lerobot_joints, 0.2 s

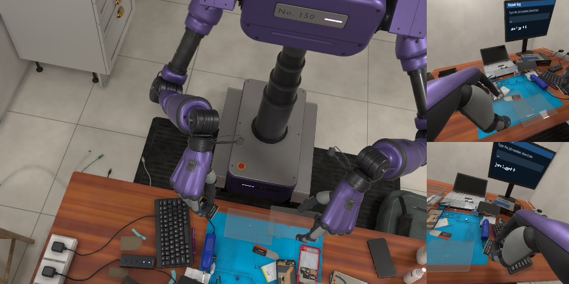R joints 32 20 -22 118 14 -96 56, 784 -241 112, 13 30 -95, 94 -35 1, 14, tips 27 54 218, 27 112 220, 11 78 110, -18 75 98, -39 74 89. L joints 46 32 -41 112 39 -74 62, 789 113 141, 2 -48 -87, -100 -2 -1, 55, tips 27 -26 218, 27 -137 220, 11 -79 109, -18 -74 99, -39 -74 89. Torso joints 408. Camera 1466 -195 1694, -52 -4 -85, -18 98 7
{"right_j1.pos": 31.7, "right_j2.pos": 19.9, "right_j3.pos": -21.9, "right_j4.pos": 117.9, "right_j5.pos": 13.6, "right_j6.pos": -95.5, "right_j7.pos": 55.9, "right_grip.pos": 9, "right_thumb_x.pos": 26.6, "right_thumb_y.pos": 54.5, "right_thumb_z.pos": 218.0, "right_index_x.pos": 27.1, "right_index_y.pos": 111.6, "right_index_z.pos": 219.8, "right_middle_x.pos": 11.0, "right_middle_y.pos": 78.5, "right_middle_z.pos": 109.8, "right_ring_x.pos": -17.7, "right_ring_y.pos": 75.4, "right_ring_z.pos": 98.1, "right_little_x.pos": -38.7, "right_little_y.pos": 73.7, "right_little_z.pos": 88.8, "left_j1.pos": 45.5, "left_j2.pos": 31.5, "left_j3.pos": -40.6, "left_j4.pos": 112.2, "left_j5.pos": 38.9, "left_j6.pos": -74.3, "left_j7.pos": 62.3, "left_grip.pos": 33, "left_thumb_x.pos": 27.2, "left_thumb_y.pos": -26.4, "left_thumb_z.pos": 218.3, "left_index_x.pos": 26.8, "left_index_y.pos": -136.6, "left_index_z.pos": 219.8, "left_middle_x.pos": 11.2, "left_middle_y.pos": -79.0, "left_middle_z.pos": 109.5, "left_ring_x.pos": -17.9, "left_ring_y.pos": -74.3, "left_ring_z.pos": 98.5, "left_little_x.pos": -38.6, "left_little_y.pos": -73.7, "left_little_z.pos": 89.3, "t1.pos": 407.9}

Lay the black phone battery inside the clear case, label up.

{"right_j1.pos": 32.9, "right_j2.pos": 18.7, "right_j3.pos": -23.2, "right_j4.pos": 115.8, "right_j5.pos": 18.2, "right_j6.pos": -91.6, "right_j7.pos": 51.6, "right_grip.pos": 0, "right_thumb_x.pos": 27.8, "right_thumb_y.pos": 71.3, "right_thumb_z.pos": 213.4, "right_index_x.pos": 29.3, "right_index_y.pos": 94.8, "right_index_z.pos": 214.9, "right_middle_x.pos": 10.9, "right_middle_y.pos": 78.5, "right_middle_z.pos": 109.8, "right_ring_x.pos": -18.1, "right_ring_y.pos": 76.0, "right_ring_z.pos": 97.8, "right_little_x.pos": -37.9, "right_little_y.pos": 73.7, "right_little_z.pos": 88.7, "left_j1.pos": 45.5, "left_j2.pos": 31.5, "left_j3.pos": -40.6, "left_j4.pos": 112.1, "left_j5.pos": 38.9, "left_j6.pos": -74.3, "left_j7.pos": 62.3, "left_grip.pos": 24, "left_thumb_x.pos": 30.2, "left_thumb_y.pos": -73.7, "left_thumb_z.pos": 207.3, "left_index_x.pos": 32.1, "left_index_y.pos": -89.7, "left_index_z.pos": 207.7, "left_middle_x.pos": 11.2, "left_middle_y.pos": -79.1, "left_middle_z.pos": 109.4, "left_ring_x.pos": -18.2, "left_ring_y.pos": -74.9, "left_ring_z.pos": 98.2, "left_little_x.pos": -37.8, "left_little_y.pos": -73.6, "left_little_z.pos": 89.3, "t1.pos": 408.4}
